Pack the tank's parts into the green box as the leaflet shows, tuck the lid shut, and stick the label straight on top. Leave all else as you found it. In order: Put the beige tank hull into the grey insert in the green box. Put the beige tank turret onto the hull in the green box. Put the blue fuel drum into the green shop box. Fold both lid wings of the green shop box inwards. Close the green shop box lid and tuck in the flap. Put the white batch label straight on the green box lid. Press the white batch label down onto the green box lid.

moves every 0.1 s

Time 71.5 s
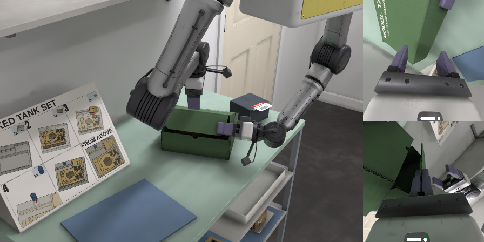C530 R531678550403500525480441422002e625624576 L513657556505598519482519404066e482614471

R500500499498500501500 L502513503497507502500
R499497497491500503500
R499495495485500504500 L500505500
R499493494480500505500 L500510500500500500500
R499492494477500506500 L501515500
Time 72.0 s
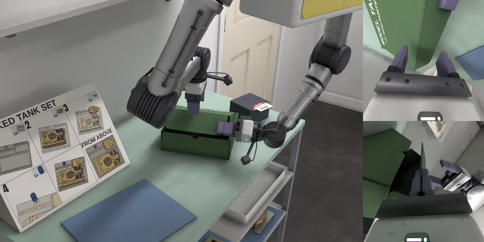C530 R531676548403500525483425436002e625624576 L513662557504599516476516404066e482615473

R499492494476500506500 L501516500
R499492495479500505500 L501517500
R499494496484500504500 L500516500
R500496498490500503500 L500511500
R500498499
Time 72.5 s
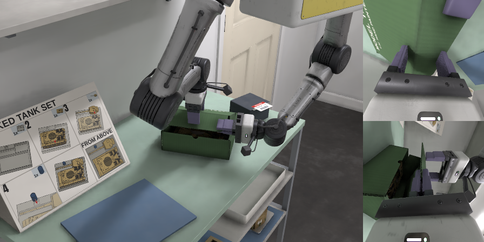C530 R530673546403500525491407465002e625624577 L513671557504599516476516404066e484615473

L500501500
R500500499500500500500
hold
R500500499500500500513
hold
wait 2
